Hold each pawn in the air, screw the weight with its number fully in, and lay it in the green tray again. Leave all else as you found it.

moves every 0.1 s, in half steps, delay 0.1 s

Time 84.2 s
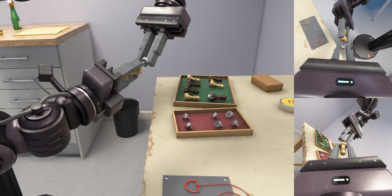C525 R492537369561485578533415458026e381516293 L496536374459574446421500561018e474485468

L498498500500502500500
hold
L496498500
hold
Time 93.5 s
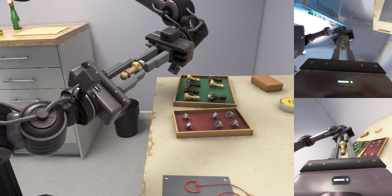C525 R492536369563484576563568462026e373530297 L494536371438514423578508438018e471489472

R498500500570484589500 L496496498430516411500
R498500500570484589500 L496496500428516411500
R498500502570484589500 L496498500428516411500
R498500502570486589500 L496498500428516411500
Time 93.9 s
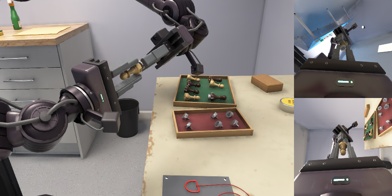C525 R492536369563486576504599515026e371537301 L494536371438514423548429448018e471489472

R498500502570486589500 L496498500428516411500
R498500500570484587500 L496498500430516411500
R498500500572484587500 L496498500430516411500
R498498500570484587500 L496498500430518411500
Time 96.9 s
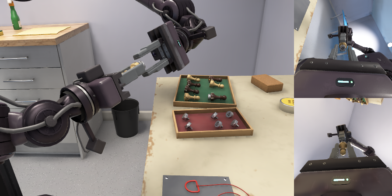C525 R492537369563488577433542561026e372544312 L494536371438514423468406508030e471490472

R498498500428518413500 L496498500570484589500
R496496502430518413500 L496500500572482589500
R496496500430516411500 L496498502572482589500
R496498500428516411500 L496498502570484587500
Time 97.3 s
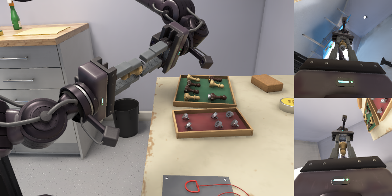C525 R492537369564487575489596526026e370540305 L494536371438514423536418456030e471490472

R498498500428516411500 L496498500570484587500
R498498500430516413500 L496498500572484589500
R496498500430516413500 L496498502572484589500
R496498502430516411500 L494498499570484589500
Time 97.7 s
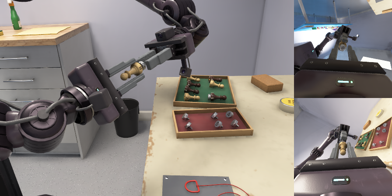C525 R492537369564485575552580471026e372534299 L494536371438514423576489436030e472490471

R496496500430516411500 L494496499570482587500
R496498500430516411500 L496498502572484587500
R496498502428516411500 L496498502572484589500
R498498502430518413500 L496498500570482589500
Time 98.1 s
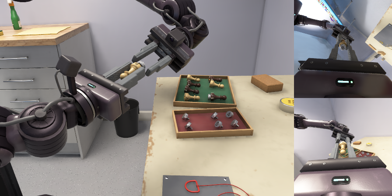C525 R492537369562483576578506438026e375527295 L494536371438515423562569463030e472490471

R498498500430518413500 L494498501570482587500
R496498502428516411500 L494496501570484589500
R496496502431514415500 L494496499569484585482
R498498500458510447500 L496498500544490553500
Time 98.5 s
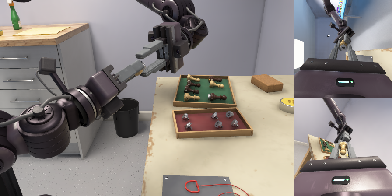C525 R492537370561484578546428448026e379519293 L494536371438514423503599516030e471490472

R498498500484504480500 L496498502516496520500
R496498502
hold
hold
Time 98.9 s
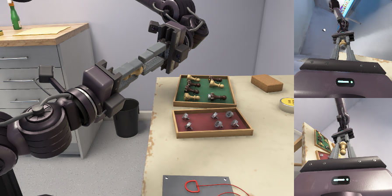C525 R492536369561484578532415458026e381516293 L494536371438515423486595529019e471490472

R496500500504498504500 L494498499496502496500
R498498500528494535500 L494498499472506466500
R498498500556488569500 L494498499444512431500
R496498502569484585500 L494496501432516413500
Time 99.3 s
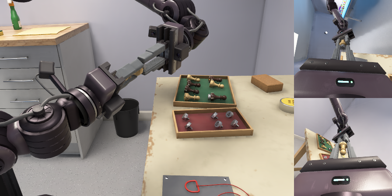C525 R492537369561484578549430447026e380517293 L494536371438514423505599514019e472490472

R496498500572484587500 L494496499430516411500
R498498500572484589500 L494498499430516411500
R498498500570484587500 L494498499428516411500
R498498500570484587500 L494498499428516411500
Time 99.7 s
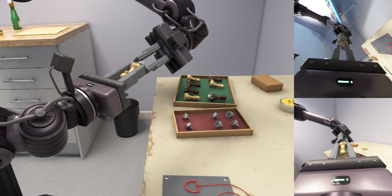C525 R492536369562483576578510438026e375526295 L494536371438514423563567461019e471490472

R498498500572484589500 L494498499430516409500
R498498502572484589500 L496498500430516409500
R498498502570484587500 L496498500428516411500
R498498502570484587500 L496498500428516411500
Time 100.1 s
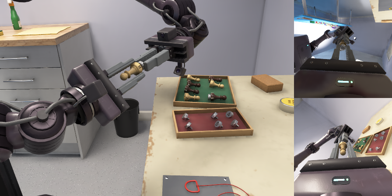C525 R492537369564485575551582474026e372533298 L494536371437514423576487436019e472490471

R496498502570484587500 L496498500430516411500
R496498502570484587500 L496498500430516411500
R496498502570484587500 L496498498428514411500
R496498502572482589500 L496498500428514411500
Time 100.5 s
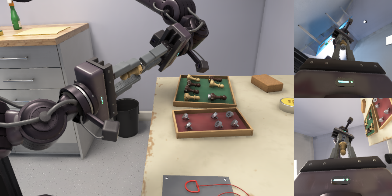C525 R493537369565487575487595528026e370539303 L494536371437514423534416457019e472490471

R496500504572482589500 L496498500428516409500
R496500504570482587500 L496498500430516409500
R496498502570482587500 L496498500430516411500
R496498502572482589500 L496496500428516411500
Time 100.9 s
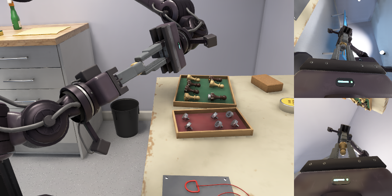C525 R492537369563488577432539562026e371543311 L494536371438514423467406509019e471490472

R496498502572482589500 L496496500428516411500
R496500504570484587500 L496498500430516411500
R496500502570484587500 L496498500430518411500
R496500502572482587500 L494496499428518411500
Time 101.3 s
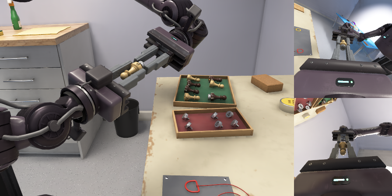C525 R492537369562488578427455551026e373546319 L494536371438514423424464555019e471490472

R496498502569482583500 L496496500431516415500
R496498502542488553500 L494496499456510445500
R496500502514496520500 L494496499484504480500
hold
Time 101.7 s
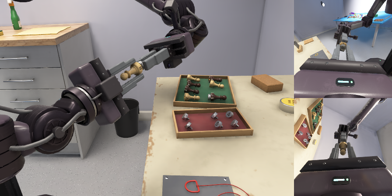C525 R492536369560486579457411517026e376547325 L494536371438515423428527563019e471490472

R498500500 L496496500
hold
L496496500498500500512
hold
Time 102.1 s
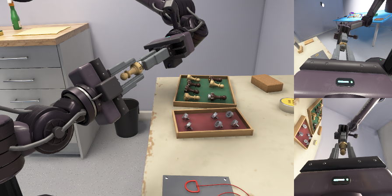C525 R492536369560486579458411516026e376547325 L494536371438515423428528564019e472490471

hold
hold
hold
L496500502
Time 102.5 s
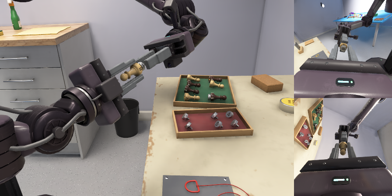C525 R492537369560487579458411517026e376547325 L494536371438514423428528563031e472490472

R498496500496502496500 L496500502504498504500
R498496500474506465500 L496500502528494534500
R496496500444512431500 L496498502556488569500
R496498498429516415500 L496496500569484585500
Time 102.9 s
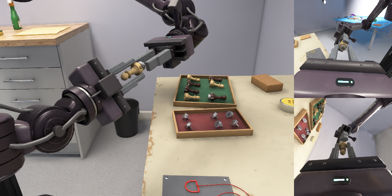C525 R492537370560487579443424531026e376547324 L494536371438515423423505564031e472490471

R496498500430516411500 L496498500570482587500
R496498500430516411500 L494498501572482589500
R498498500428516413500 L496498502572482589500
R498498500428516413500 L496498502570484587500
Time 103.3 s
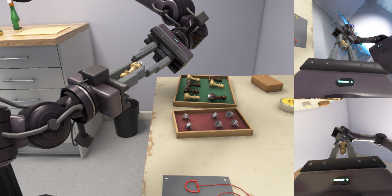C525 R492537369562489578422500562026e373545316 L494536371438514423441427534031e472490472

R498498500430518411500 L496498502570484589500
R496498500430518411500 L496496500570482589500
R496498500428516413500 L494498501572482587500
R496496500428516413500 L494498501572484587500
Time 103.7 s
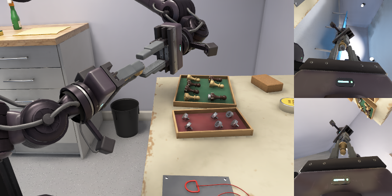C525 R492537369564488576457576548026e371543309 L494536371438514423502402480031e472490472

R496498500430516411500 L494498501570484589500
R496498500430516411500 L494498501570484589500
R498496502430518411500 L494496501572484589500
R498496500430518411500 L494496499572482587500
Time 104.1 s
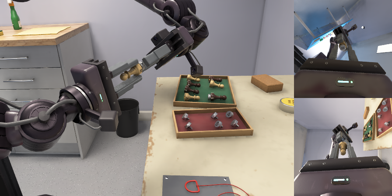C525 R492537369565486575523597499026e370538302 L494536371438514423562448441031e472491471

R496498500430516413500 L494498501572482587500
R496498500428516413500 L494496501570484589500
R496498500428516411500 L494496501570484589500e502502498
R498498500430516411500 L492498501570484589500
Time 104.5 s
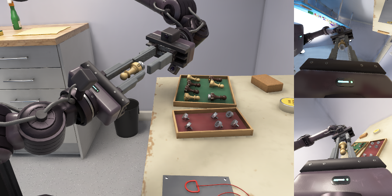C525 R492536369564483575572548450026e373531297 L494536371438514423576532444031e472491471

R496498502430516413500 L494494501572484587500
R496496502428518411500 L494500503572484589500
R496498500430516411500 L494498501570482589500
R498498502430516413500 L492498501572482589500
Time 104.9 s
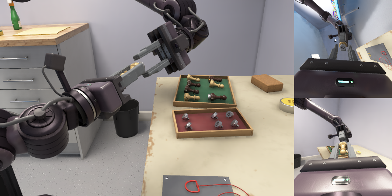C525 R492536369562482577568463437026e376524294 L494536371438514423536593488031e472491471

R498496502431516415500 L494496501569484585482
R496498500456510447500 L496496502542490553500
L494496501516496520500
R496498502498500496500
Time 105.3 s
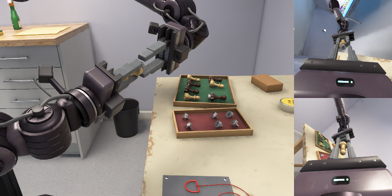C525 R492537369560484578533416457026e381517293 L494536371438514423487595528024e472491471

hold
R498498502
R498498502504500504500 L494496501495502495500
R498498502528494535500 L494498501472506465500
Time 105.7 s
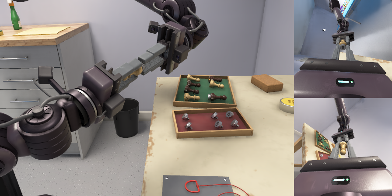C525 R492536369560483578532416457026e381517293 L494536371438514423487595529018e472491471

R498498500556486569500 L492498499444512431500
R496498500569484585500 L490496499431516415500
R498496500572484587500 L492496499430516411500
R498498502572484587500 L492498499430516411500
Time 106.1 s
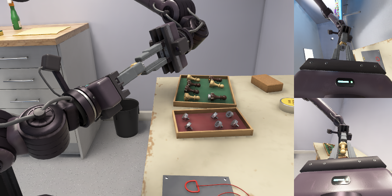C525 R492536369561483577570466437026e377522294 L494536371438514423537592486018e472491471

R498498502570484587500 L492498501430516411500
R498496502570484587500 L492498499430516411500
R498498502570484587500 L494498499428516411500
R498498502572484587500 L494498499428516411500
